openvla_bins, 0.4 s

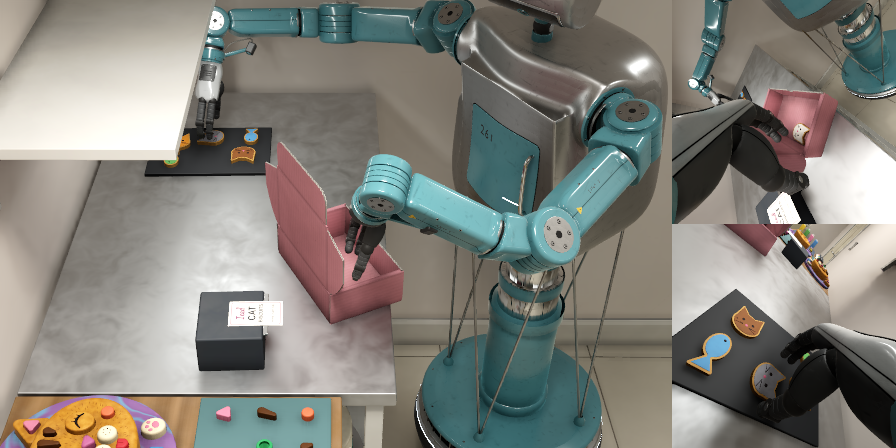R -281 -227 2096, -6 80 60, -14 59 -79, 72, tips 15 3 124, 21 90 125, 4 90 126. L 34 58 1525, -26 84 48, 1 49 -87, 62, tips 15 -9 124, 21 -85 125, 4 -85 126. Base. Camera 2015, 0 -80 -60

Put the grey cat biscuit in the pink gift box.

125 147 140 128 122 124 153 128 134 128 128 121 128 128 122 128 128 128 128 128 128 128 166 128 128 128 128 128 128 128 128 128 128 128 128
